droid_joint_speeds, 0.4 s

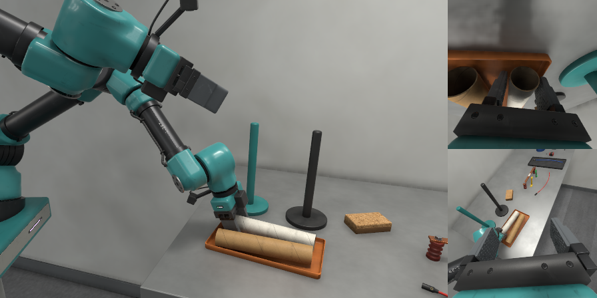R joints -4 9 113 -93 5 -108, 662 -265 1259, 85 16 -50, 18 -98 0, 94. L joints -24 60 84 -51 37 33, 759 -38 879, 34 4 -94, 46 86 20, 52. Camera 640 -771 1334, 10 94 -32, 100 -9 3

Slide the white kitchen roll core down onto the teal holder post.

[0.00, 0.00, 0.00, 0.00, 0.00, 0.00, 0.00, 0.00, 0.01, -0.01, 0.01, 0.01, -0.01, 0.50]
